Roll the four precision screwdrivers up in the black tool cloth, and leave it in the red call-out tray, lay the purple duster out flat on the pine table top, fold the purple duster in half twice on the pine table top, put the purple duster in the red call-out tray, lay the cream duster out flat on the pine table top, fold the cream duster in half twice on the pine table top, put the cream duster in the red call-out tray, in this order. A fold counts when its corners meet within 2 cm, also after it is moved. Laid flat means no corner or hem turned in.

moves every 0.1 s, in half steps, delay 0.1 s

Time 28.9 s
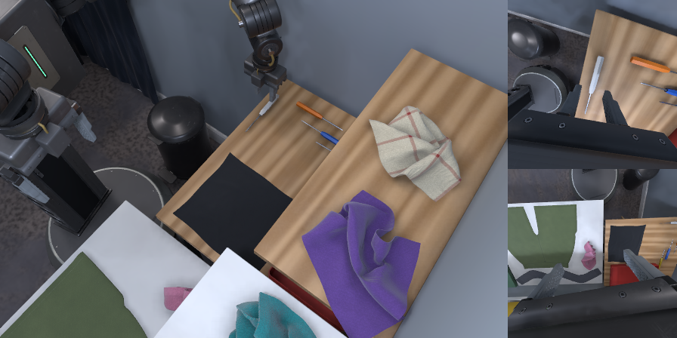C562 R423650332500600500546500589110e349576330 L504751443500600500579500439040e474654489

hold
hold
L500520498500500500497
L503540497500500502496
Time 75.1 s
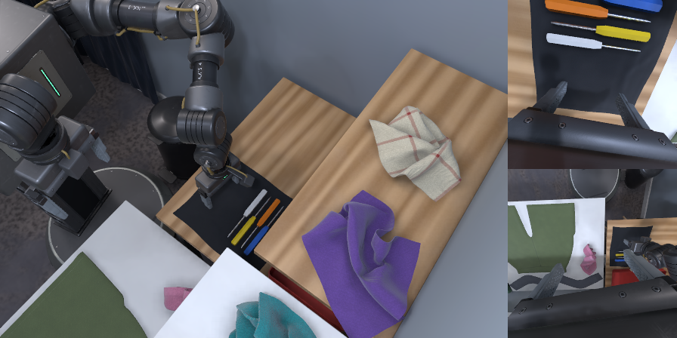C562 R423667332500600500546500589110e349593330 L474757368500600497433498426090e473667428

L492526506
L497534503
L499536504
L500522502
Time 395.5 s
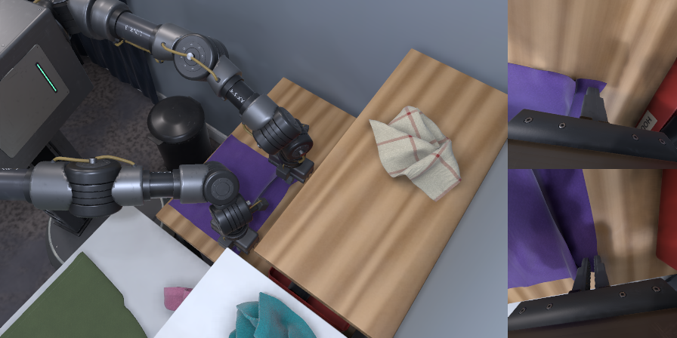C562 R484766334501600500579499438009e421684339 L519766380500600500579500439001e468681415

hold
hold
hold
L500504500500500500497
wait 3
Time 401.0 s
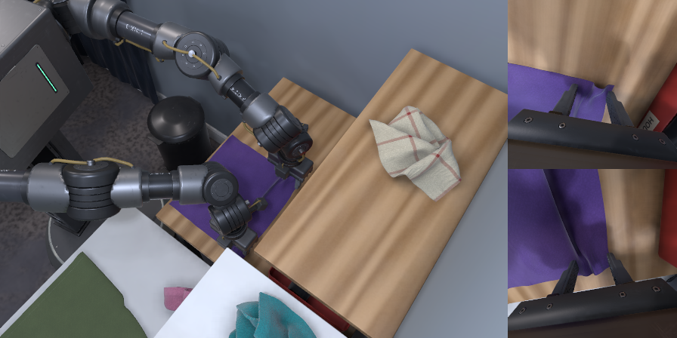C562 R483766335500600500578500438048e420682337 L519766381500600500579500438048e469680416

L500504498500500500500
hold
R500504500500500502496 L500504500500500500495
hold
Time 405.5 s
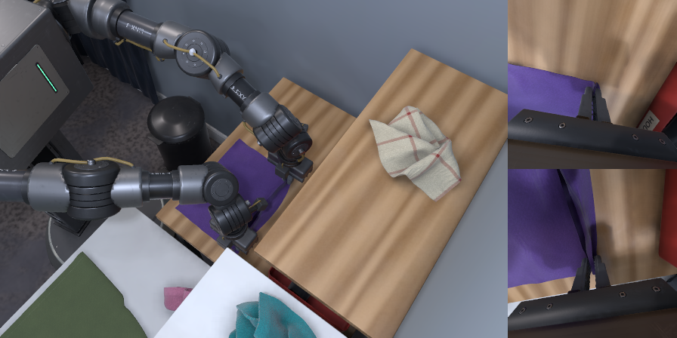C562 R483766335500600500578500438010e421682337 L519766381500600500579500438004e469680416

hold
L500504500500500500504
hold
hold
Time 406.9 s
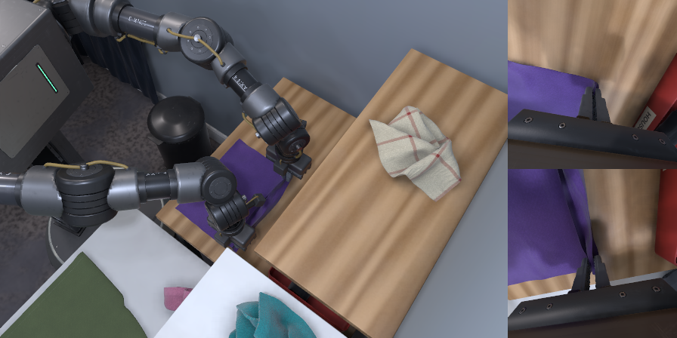C562 R482762336502600498579497439010e420678333 L518762382502600498579497438003e472676422

R487472511496500493500 L487470509494500492500
R483470512494500492500 L484470513492500492500
R480470514494500490500 L482470516492500492500
R479472517492500490500 L479474517492500492500
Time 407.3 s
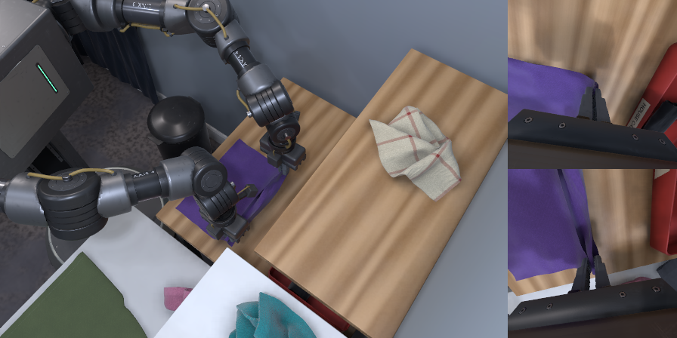C562 R479756338508599493578489439010e418669323 L514756384508599493578489439003e477669438

R477476517494500492500 L477476517492500492500
R477480519494500492500 L475482518494500492500
R475486518494500492500 L474486520494500492500
R474492520495500495500e493474494 L474492520496500493500
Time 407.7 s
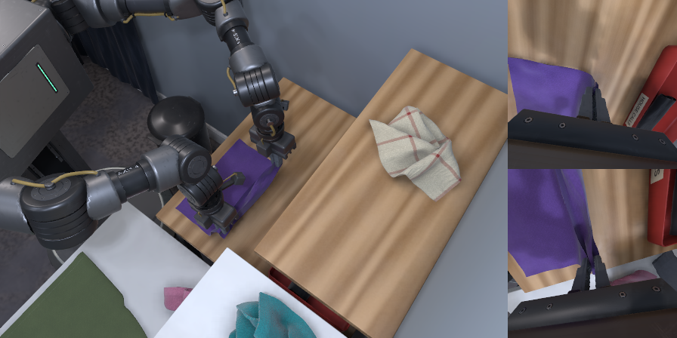C562 R474751342515598489578481440010e416664318 L510752388514598488577482439003e478667450

R472500520497500497500e494476499 L474500520
R472508520e498490500 L474508520498500500500e501496529
R472514520 L474514522
R476514521 L474514520
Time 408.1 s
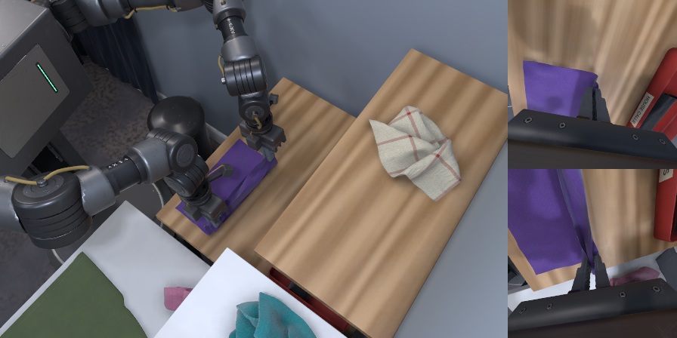C562 R469752346516598487577479440010e415661318 L504753392516598487577479440003e479666457

R484510513 L483510512
R493504504
hold
hold
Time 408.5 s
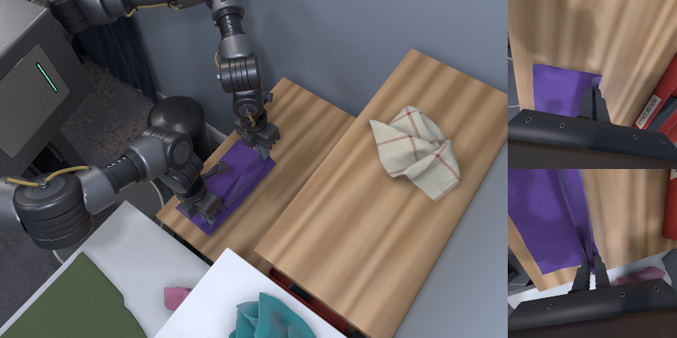C562 R467754348516598487577479440010e415662318 L502754394516598487577479440003e479667459

hold
hold
hold
R493510504496500493500 L495510505496500493500
R487518509491500487500 L488518507491500485500
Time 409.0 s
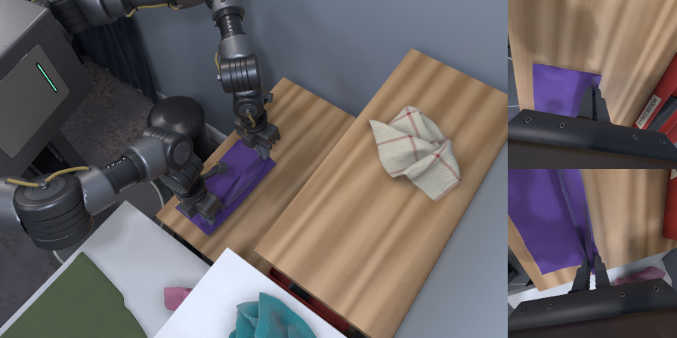C562 R466754348518597486577478440010e415662318 L502754394517597486577478440003e479667460

R484522513487500484500 L485522511488500483500
R486520513487500484500 L487518511487500484500
R487520509491500487500 L489518510490500489500
R490518506492500490500 L492518506492500490500
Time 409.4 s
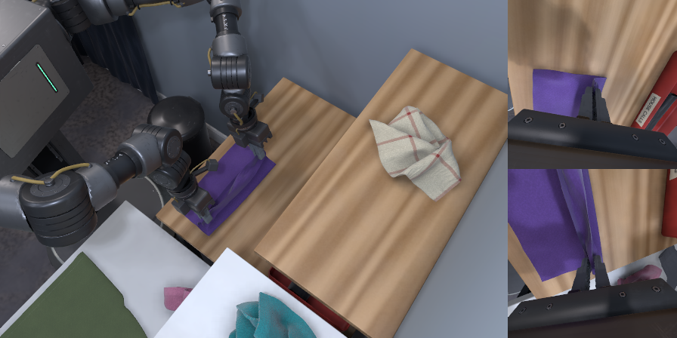C562 R463759350527594479574465442010e416664320 L499759396527594479574465442003e479671467

R493516504494500492500 L493518504494500492500
R495516505494500492500 L493516504494500492500
R495516505494500492500 L495516505494500492500
R494516507494500492500 L495514505494500492500
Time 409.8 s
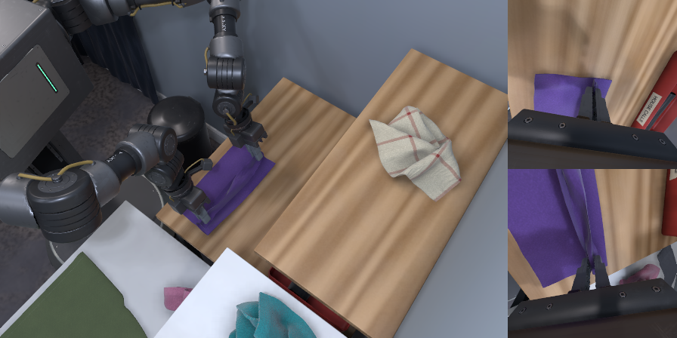C562 R462762351533591475572459444010e418667323 L498762397533591474572459444003e479675471

R495510503 L495510503
L498504501499500498500
L500500500
hold
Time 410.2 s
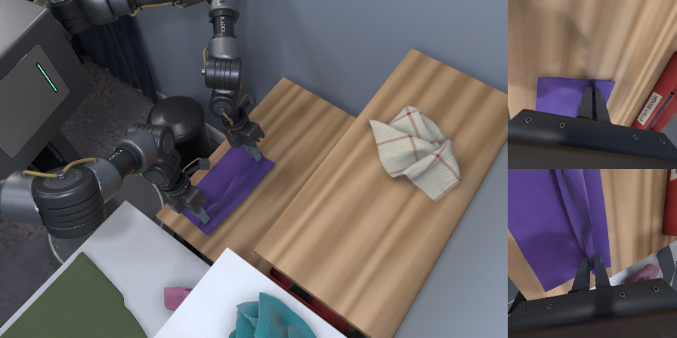C562 R462763352535590473571456445010e418668324 L497763397535590473571456445003e479676472

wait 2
R500498500500500500509 L502496499500500500510
R500494498500500500518 L502494499500500500521
R500492498 L502494499
R502494499500500500517 L500494498500500500528
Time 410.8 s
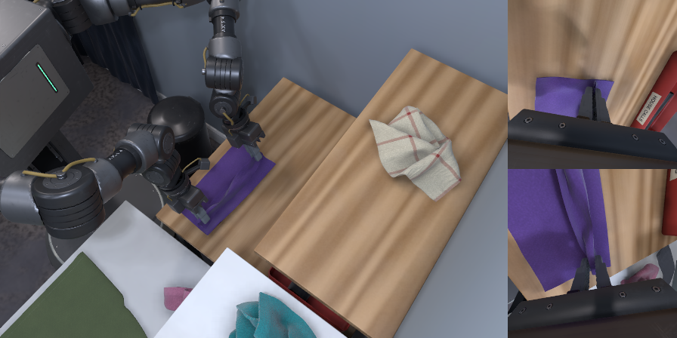C562 R462763352534590473571456444027e418667324 L498763397535590473571456444015e479676472

R502494499 L500492498
R500494498500500500509 L500492498500500500510
R500492500 L500492500
R498490501 L500490500
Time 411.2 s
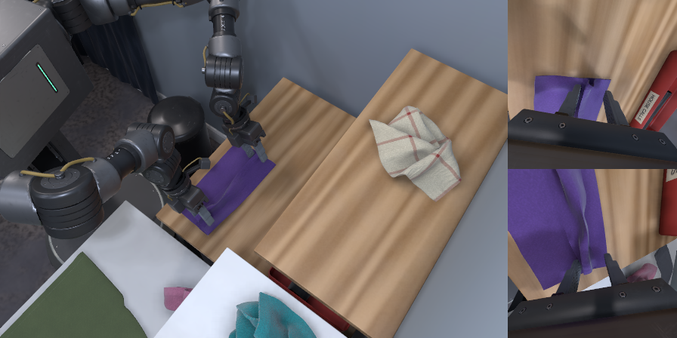C562 R462762351534590473571456445046e418666324 L498761397535590473571456444046e479675472

R495482505 L495482505
R490476508501500502504 L490476508501500502504
R487470509503500505500 L487470511503500505500
R487468509505500505500e493464502 L487468509505500505500
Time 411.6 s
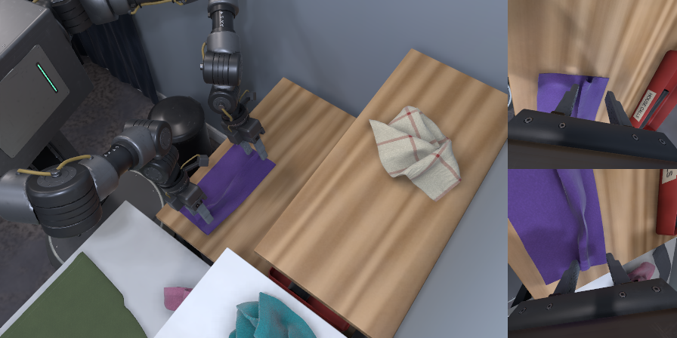C562 R461758352534590473571457444050e417664324 L497758398534590473571457444050e479673473

R488468507506500508500e489454501 L487470509508500508500
R490470508509500513500e489460493 L490470506511500513500e496464483
R493470504513500516500 L493470504513500516500e497462479
R495472505513500516500 L493472502511500515500
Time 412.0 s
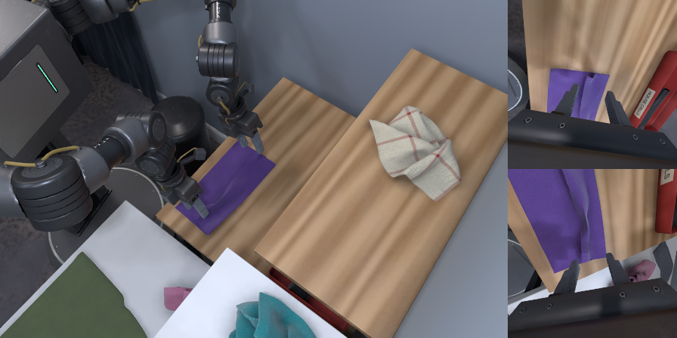C562 R459751354527594478574465442050e415655322 L495751400527594479574466442050e478665471

R495482503508500510500 L495482503508500510500
hold
hold
hold
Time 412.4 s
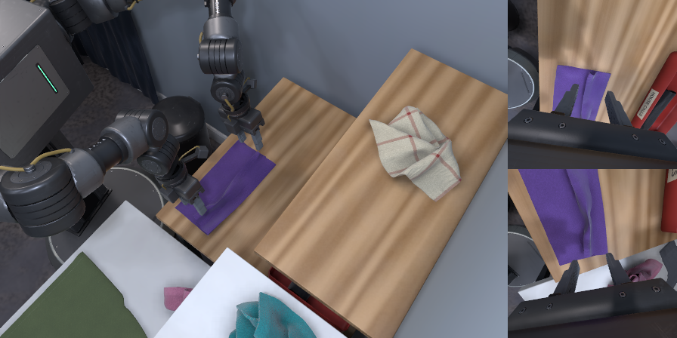C562 R458748355522596483576472441050e414654321 L494748400522596483576473441050e478663470

R500500500
R507504498503500503494 L502504492503500503494
R518510494508500510500 L508510484508500510500
R525518490513500516500 L515518475511500515500
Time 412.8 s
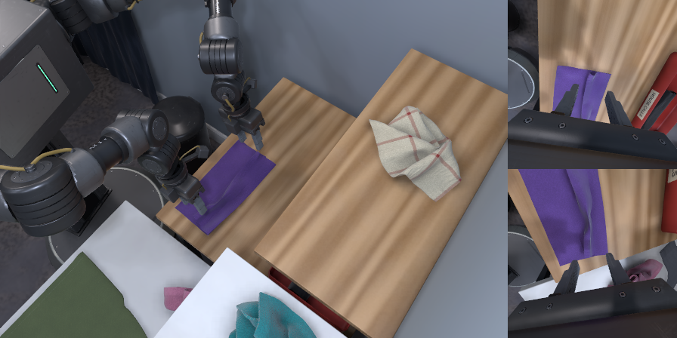C562 R459749355520597484576474440047e414655320 L494749400520597484576475440048e478663466

R528520488515500516494 L519520472513500516494
R530520489515500516500 L519520474515500516500
R527518490513500516494 L517518475515500516494
R527518492513500516500 L515518475513500516500
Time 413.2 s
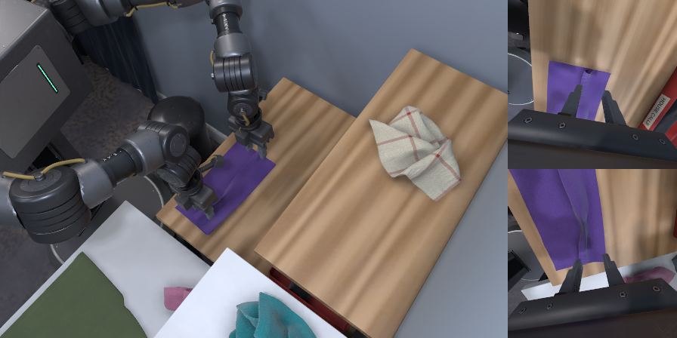C562 R465753352508599494578489439032e416661321 L498753394508599494578489439032e478665453

R527520492512500517494 L517520475513500516494
R523524491511500513500 L513524481511500513500e489504429
R514530495507500506494 L507530487506500508494e492504457
R504534499 L503532497e498512483
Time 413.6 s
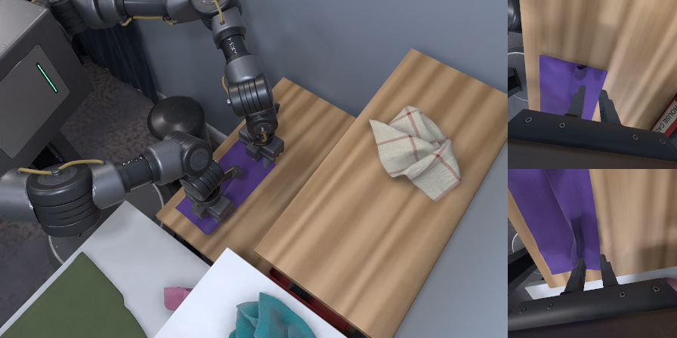C562 R470757351498600502579503438020e418667325 L501757390498600502579503438020e477667439

R500536502498500500494 L498536500500500498494e501522494
R500530502 L500530500499500498500e502516500
R500522500 L500524500
R500514498 L500514500
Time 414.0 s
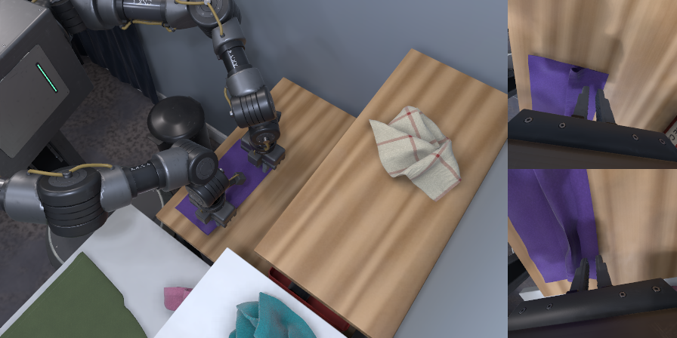C562 R470764351498600501579502438014e419671326 L501764390498600502579502438013e477670439

R498510500 L500508500
R498506500 L500506500
R500504500500500500497 L500504500500500500497
R500502500500500500508 L500504500500500500508
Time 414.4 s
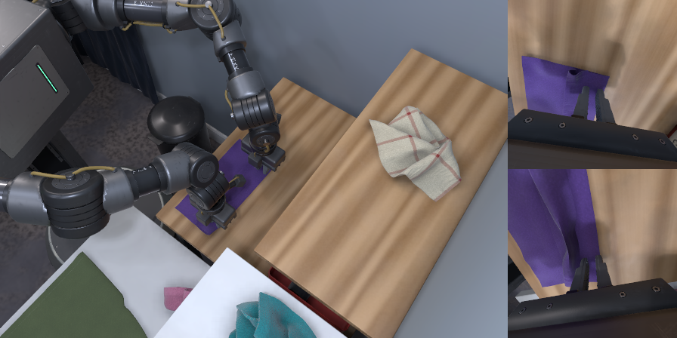C562 R470766351498600501579502438014e419672326 L501766390499600502579502438014e477671439

hold
L500502500500500500510
hold
L498504501500500500494
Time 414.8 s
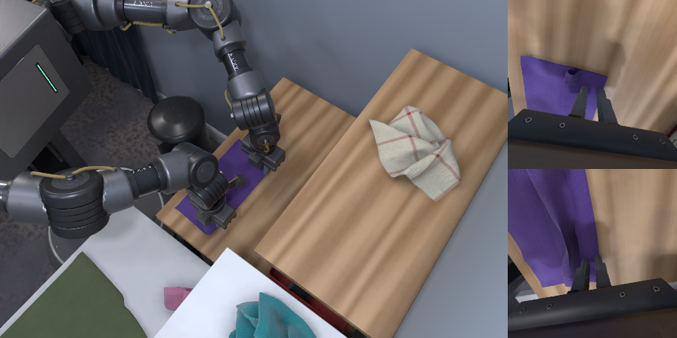C562 R470766351498600501579502438011e419672326 L501766389499600502579502438022e477671438

hold
hold
L500502500500500500494
L502502499500500500495
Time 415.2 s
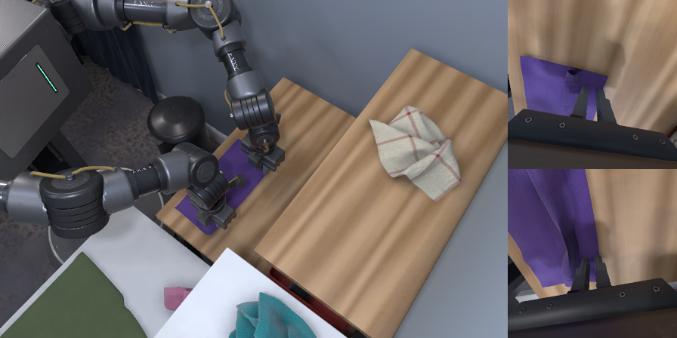C562 R470766351498600501579502438012e419672326 L501766390499600502579502438013e477671439

hold
L500504500
hold
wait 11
R497502503502500500510 L495504503500500502511
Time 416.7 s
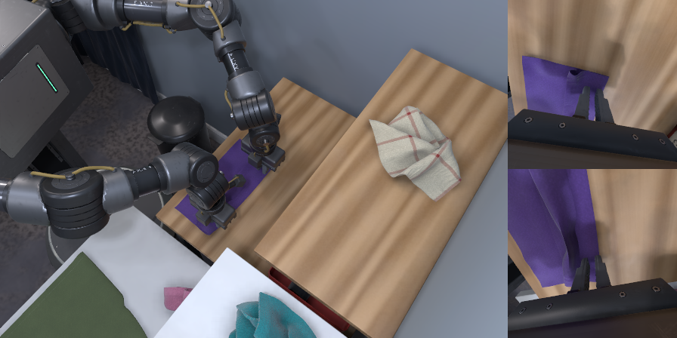C562 R470766351498600501579502438012e419672326 L501766390499600502579502438011e477671438

R492504506502500500520 L492506508501500502521
R490504508 L489506510
R490504508500500502530 L489506510500500500512
R492504506 L489504510
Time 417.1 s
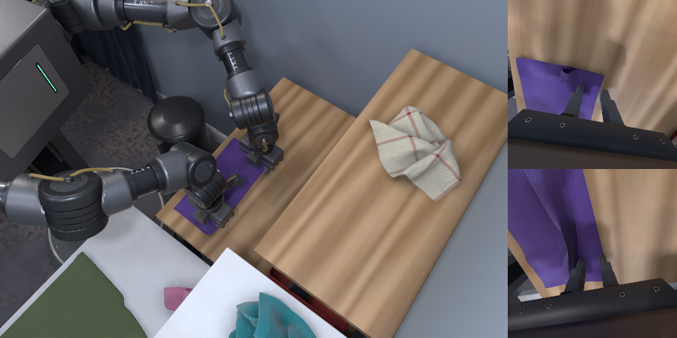C562 R468766352498600502579503438040e418672325 L499766391498600502579503438041e477671440

R492504506500500500511 L491504510500500500510
R492504508 L491504510
R490504506500500500510 L492504508500500500510
R490504508 L489504510
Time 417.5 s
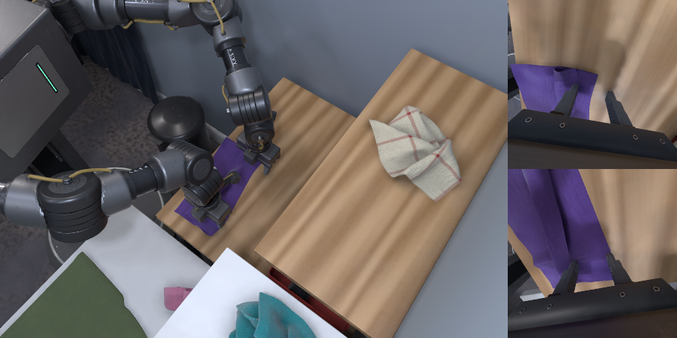C562 R466766354498600502579502438061e418671324 L497766392498600502579503438061e478671443

R490504506501500502510 L491504510500500500510
R490504508501500502500 L491504510
R490504506500500502510 L491504510500500500510
R490504508 L491502510
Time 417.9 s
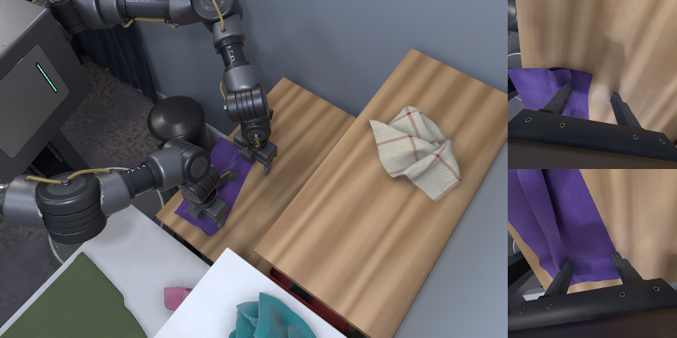C562 R464766355498600502579503439081e418671323 L495766394498600502579503439080e478671445

R490504506500500500510 L491502510500500500510
R490504508 L491502510
R490504506501502502509 L490502508500502500510
R490502506 L490502508
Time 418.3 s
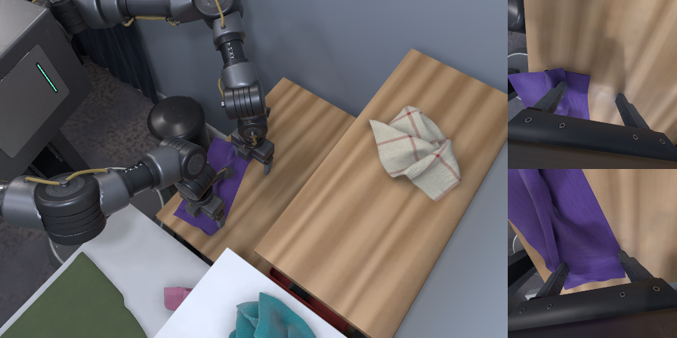C562 R462766357498600501579502439100e418671323 L493766395497600502579503438100e478671447

R490502506501500502510 L492502508500500500510
R490502508 L491502510
R492502508 L492502506
L493502504
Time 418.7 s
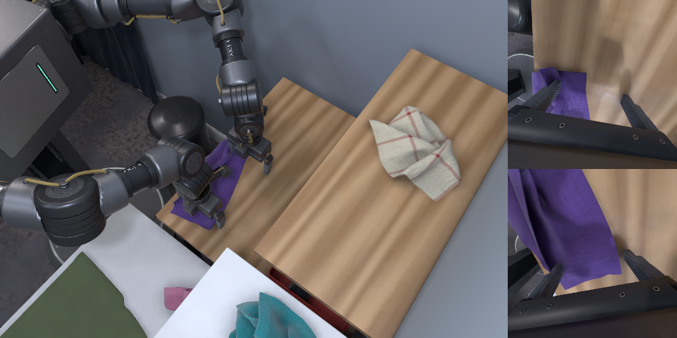C562 R461766358498600502579503438110e418671322 L492766397498600502579503438110e479671449

L495502503
hold
R498500501
hold
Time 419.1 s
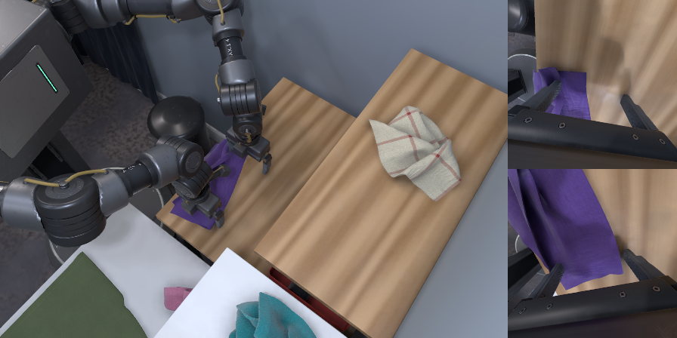C562 R460766358498600502579503438110e418671322 L491766397498600502579503438110e479670449

hold
hold
hold
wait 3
L500502502499500498500
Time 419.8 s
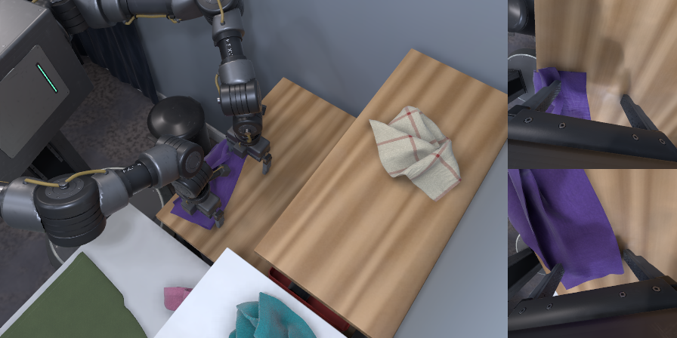C562 R460766358497600502579503439110e418671322 L491766397498600502579503438110e479670449

L500500502497500495500
L502500500496500493500
L502500500494500492494
L505500497
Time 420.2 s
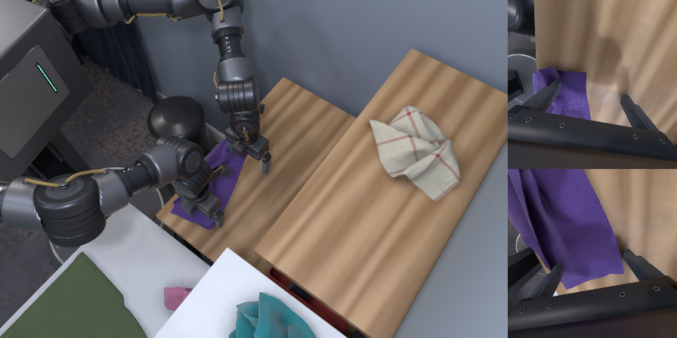C562 R460766358497600502579503439110e418671322 L491765397501600500579499438110e479670451

L507502496497500495500
L512504493497500497494
L513504491497500497500
L513504491497500497494
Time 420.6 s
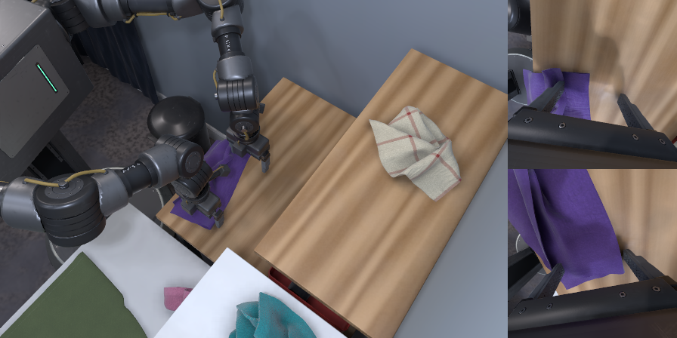C562 R460766358497600502579503439110e418671322 L493765397502600498579497439098e479670452

L511504490497500495500
L513504489497500495494
L513504489495500495500
L513504491495500495494
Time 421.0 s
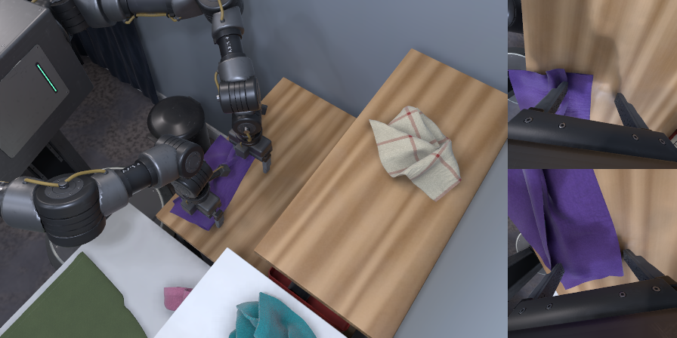C562 R460766358497600502579503439109e418671322 L494765395504600498579495439087e479670451

L513504491
L513506491497500497494
L511506488497500497500
L511506490497500495494
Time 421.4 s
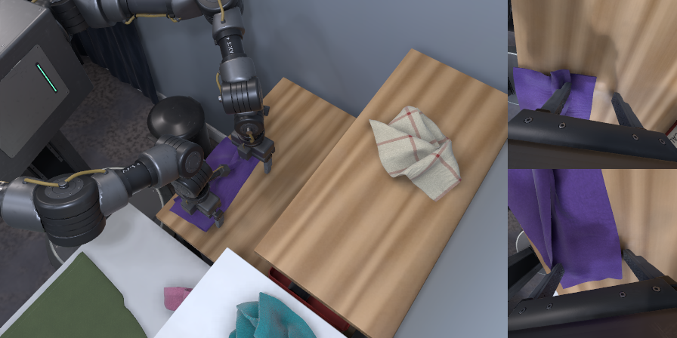C562 R460766358497600502579503439110e418671322 L496765394505600496579494439075e479671450

L511506490
L513506491497502495494
L513506491
L510506494497500497494
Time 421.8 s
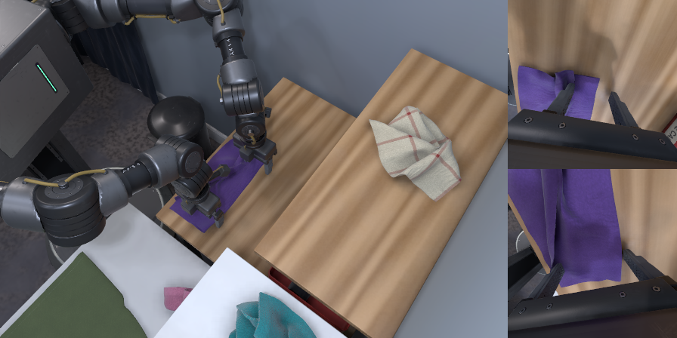C562 R460766358497600502579503439109e418671322 L498765392507600495578492438063e479671449

hold
L502506499497500497494
hold
L502506499498500500500
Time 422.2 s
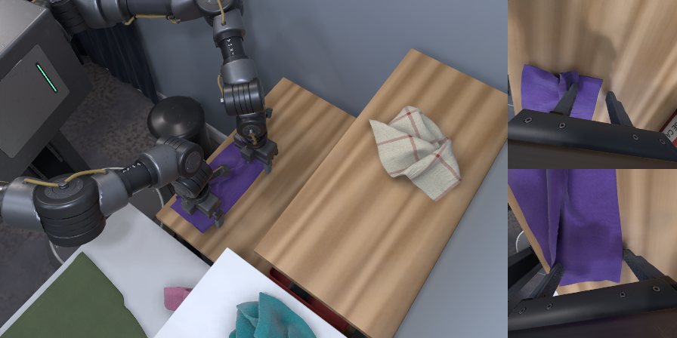C562 R460766358497600502579503439110e418671322 L499765392508600495578491438052e479671449

hold
hold
hold
L502498499499500498495
L500490498
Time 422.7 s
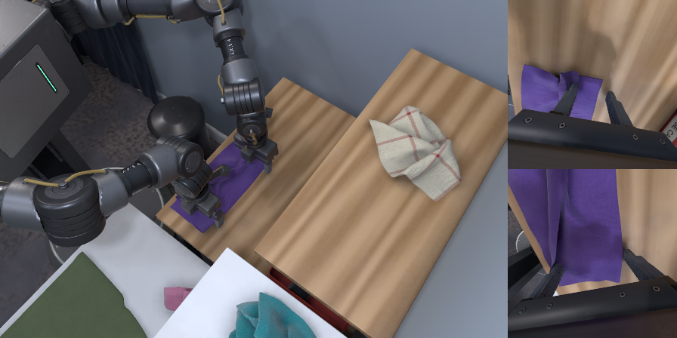C562 R460766358497600502579503439110e418671322 L499765392507600495578491439052e479671449

L502482500498500500494
L502478500500500500494e498478501
L502478500501500502500
L502480499503500505494
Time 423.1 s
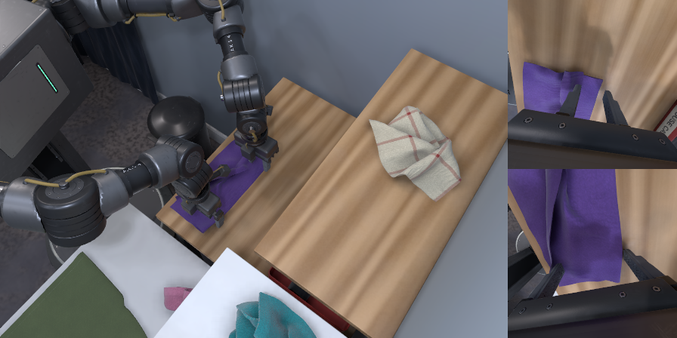C562 R460766358497600502579503438110e418671322 L499761392507600494578491439041e478667449

L504482499504500507500
L506484501506500508494
L506486501507500506500
L506486501505500505494
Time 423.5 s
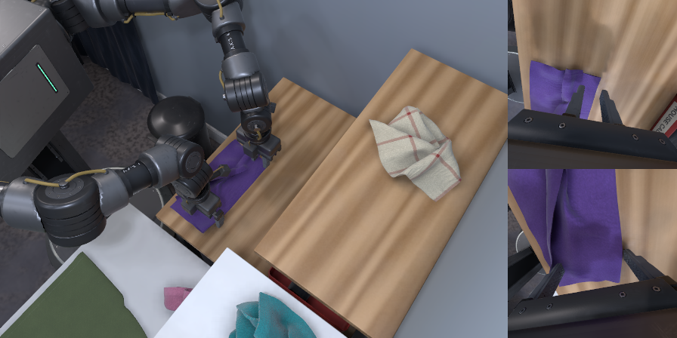C562 R460766358497600502579503439109e418671322 L500758392503600497579496438029e478665446

L502490500
L502494500501500502497
hold
L500500498
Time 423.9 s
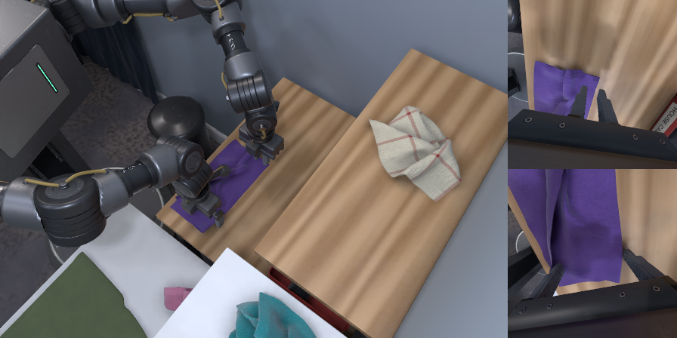C562 R460766358497600502579503439110e418671322 L501756392500600499579499438020e477665445

hold
L498506500502500500494
L496512501503500505500
L494518500506500508495
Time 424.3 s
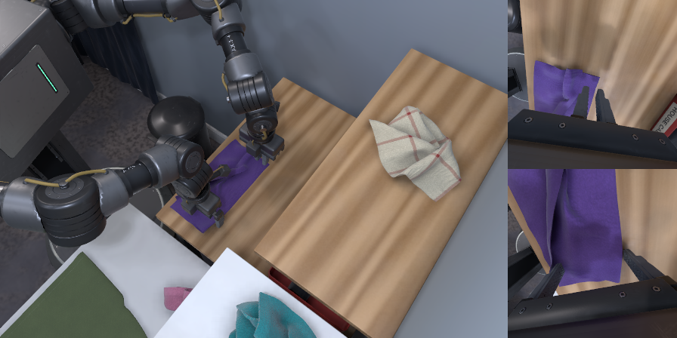C562 R460766358497600502579503439110e418671322 L501757392500600500579500438014e477665443

L494520500508500508500
L494522500508500508497
L494522500508500510500
L496520501506500508500
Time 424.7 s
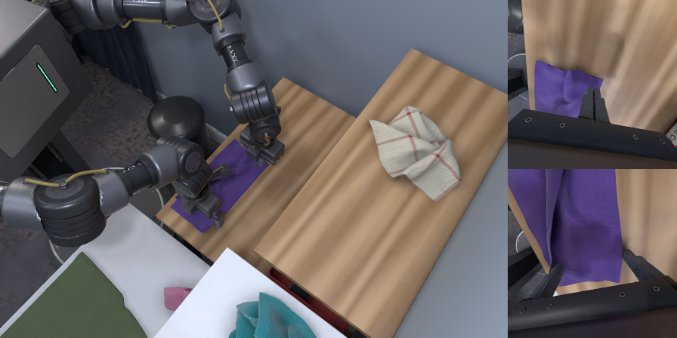C562 R460766358498600502579503439109e418671322 L499761392494600505579508439000e476669437

L498516501
L500512500
L500510500
L500510500
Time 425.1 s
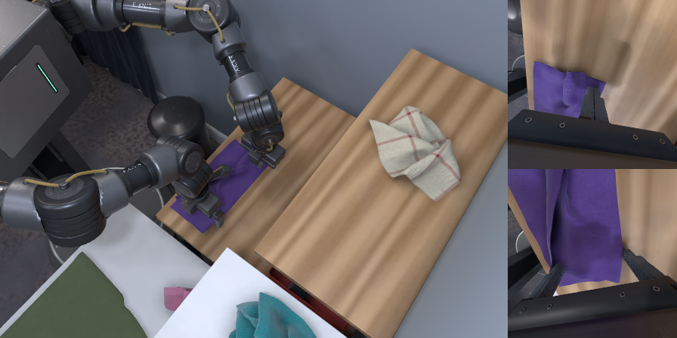C562 R460766358497600502579503439109e418671322 L499764392491599507578512439000e476671436

L500510500
L500508500
hold
L500504500
